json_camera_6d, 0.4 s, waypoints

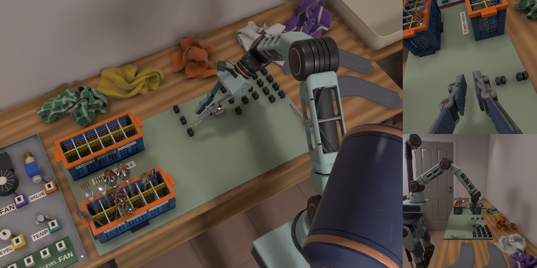R 5 -72 1392, -66 66 36, -51 -74 43, 16. Base. Camera 2134, 2 -51 -86
{"arm": {"position": [0.005, -0.072, 1.392], "rotation": [-0.554, -0.095, -0.827, -0.513, -0.743, 0.429], "gripper": 0.016}, "base": [0.000, 0.000, 0.000]}

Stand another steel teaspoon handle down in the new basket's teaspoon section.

{"arm": {"position": [0.041, -0.109, 1.458], "rotation": [-0.542, -0.136, -0.829, -0.484, -0.756, 0.441], "gripper": 0.016}, "base": [0.000, 0.000, 0.000]}
